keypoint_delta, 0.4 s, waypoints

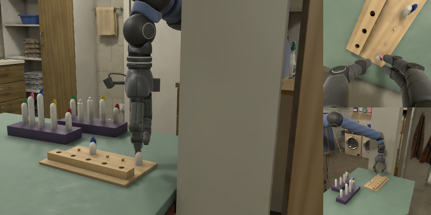R -52 262 806, 0 100 -1, 5 1 100, 26, tips 0 -25 177, 15 24 178, -15 23 178. Camera 341, 0 22 98, 100 -2 0

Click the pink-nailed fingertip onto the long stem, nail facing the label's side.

R499532500500500512498500487t500507500i500494500m500494500
